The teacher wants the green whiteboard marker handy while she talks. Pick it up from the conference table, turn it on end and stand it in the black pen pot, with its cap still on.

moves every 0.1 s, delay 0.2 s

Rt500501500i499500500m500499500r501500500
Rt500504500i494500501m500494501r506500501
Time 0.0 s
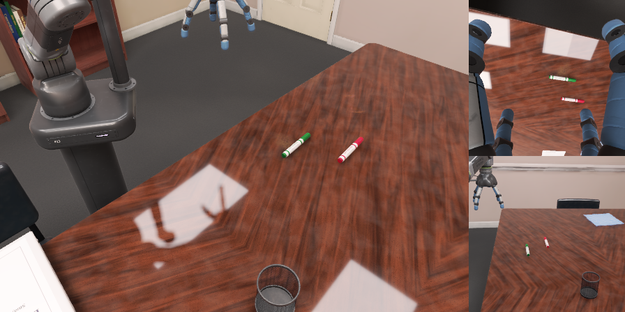C543 R490591468500600500598500521150t500414647i586500647m500586647r414500647e412559432

Rt500524506i480500505m500480505r520500505
Rt500532507i480500505m500480505r520500505
Rt500532505i480500504m500480504r520500504
Rt500536499i480500502m500480502r520500502
Rt500538492i480500501m500480501r520500501
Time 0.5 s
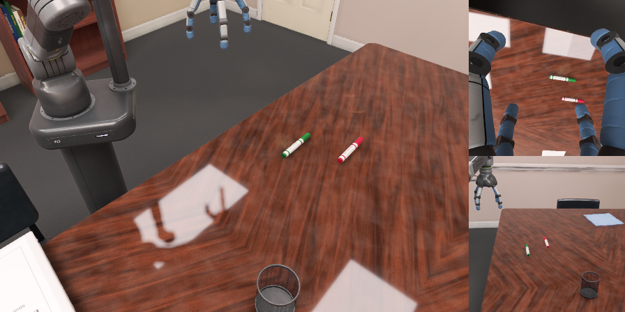C543 R490591468500600500598500521119t500435652i570500651m500570651r430500651e412559432

Rt500538486i480500499m500480499r520500499
Rt500535480i480500498m500480498r520500498
Rt500530476i480500497m500480497r520500497
Rt500524479i482500496m500481496r518500496
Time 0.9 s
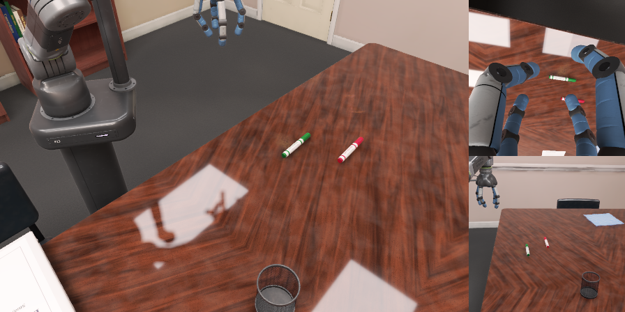C543 R490591468500600500598500521048t500483646i547500653m500547653r453500653e412559432

Rt500519482i487500496m500481495r513500496
Rt500515483m500482493
Rt500510482m500482492
Rm500483491
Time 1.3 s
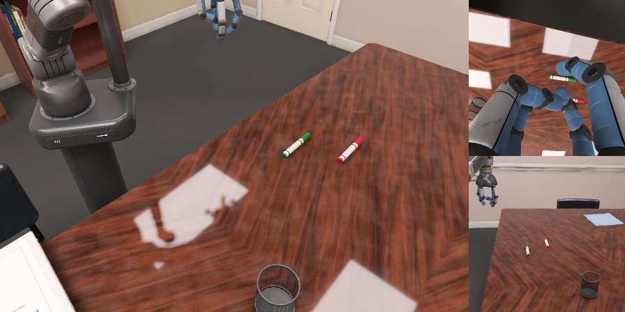C543 R490591468500600500598500521000t500518619i525500648m500523648r475500648e412559432

Rt500503492m500484490
R503503499500504500500t500502493m500484489
R508507497500509501500m500485489
R515514494500517502500m500485489
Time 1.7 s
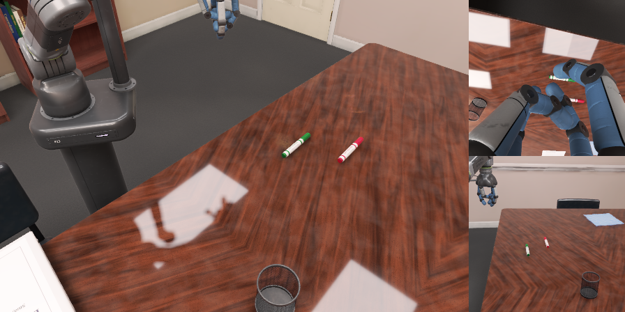C543 R490591468500600500598500521000t500526604i522500647m500507640r478500647e412559432

R521520490500524504500t500502497m500486488
R526524488500530504500m500486488
R529527487500533505500m500487487
R530528487500535504500m500487487
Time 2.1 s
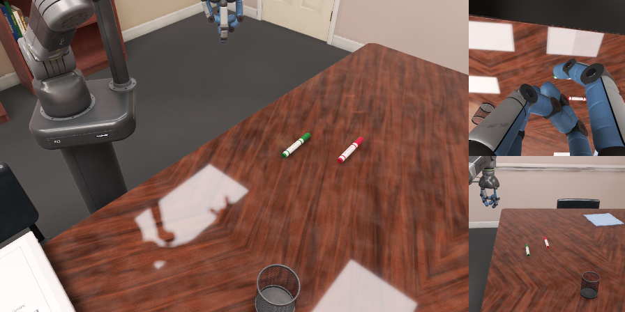C543 R494595466498600500600502504000t500525601i522500647m500500632r478500647e416561434

R530529487501535504500t500503500m500488487
R529528486501535504500m500488487
R529529486502535504500t500503502m500489487
R529529487502535504500m500489487
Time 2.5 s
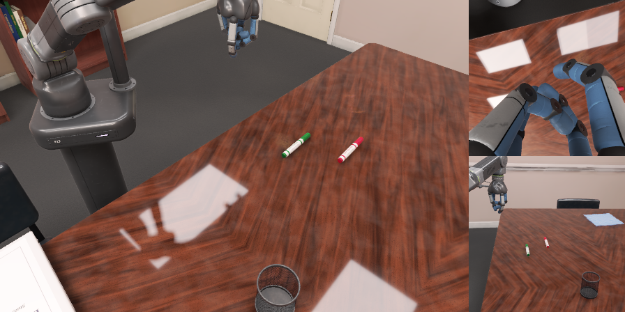C543 R502602463494600502596507473000t500525599i522500647m500497627r478500647e421564437

R529530487502535503500m500489487
R529530487502535503500m500490487
R528530486503535503500t500501501
R527531487503535503500t500501501m500490487
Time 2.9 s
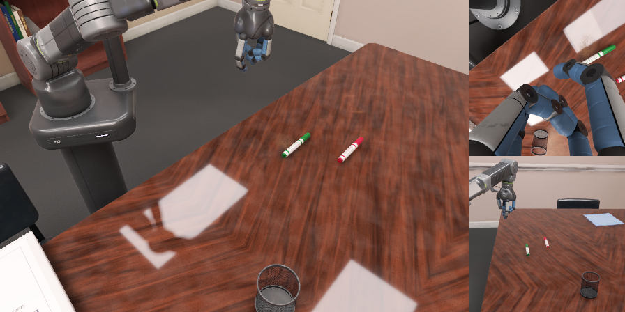C543 R511611459491599507579512440000t500526599i522500647m500496623r478500647e429570440

R526531487504535502500m500490487
R526532488504535502500m500490487
R525532487504535502500t500501504m500490487
R524533488504535501500m500491487
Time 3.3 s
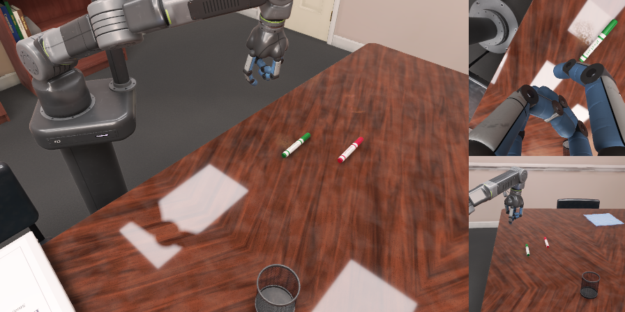C543 R519620455491599514552516416000t500527597i522500647m500495620r478500647e435578443

R523534488504535501500m500491487
R522535489504535500500m500491487
R521536489504535500500m500491487
R520536490504535499500t500501505
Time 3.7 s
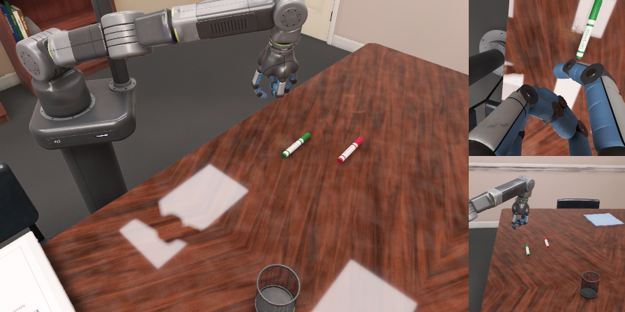C543 R526630451496598521519521404000t500527596i522500647m500495617r478500647e439585445

R519537490505535499500t500500504
R517537491505535499500
R516538492505535498500m500491487
R514537493504534498500
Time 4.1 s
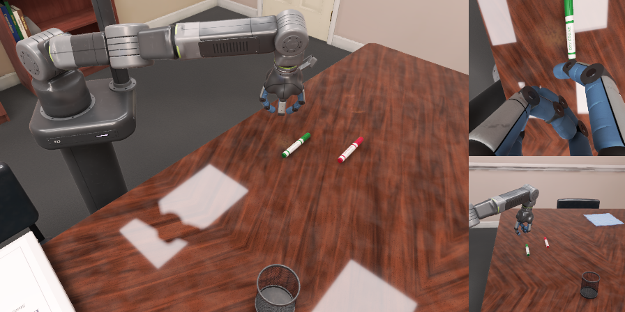C543 R533641448504597525483525405000t500528596i522500647m500495617r478500647e440590442

R512536495504532498500m500491487
R509531496503528498500t500501505m500492487
R506526496502523498500
R504518498501516498500
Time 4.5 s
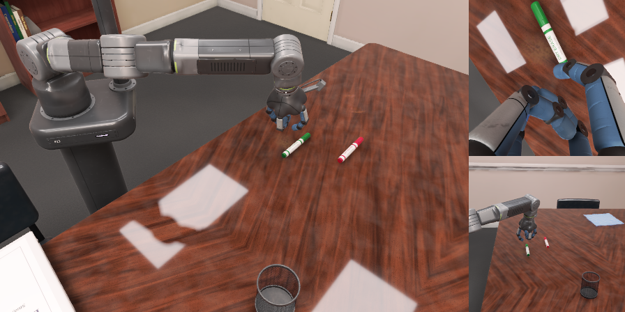C543 R538652446515595526452530418000t500527596i522500647m500494616r478500647e437593436

hold
hold
Rt500500505
Rt500499504m500491488
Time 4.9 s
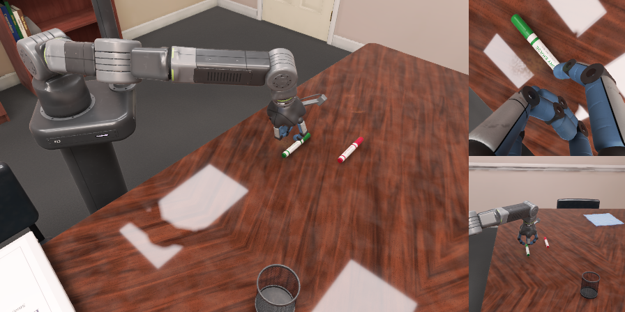C543 R540658445522595524436532430000t500528596i522500647m500495615r478500647e435594432

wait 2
R500504499t500500505m500492487
R499510497
R499520496t500500506
R498528496t500500506m500492488
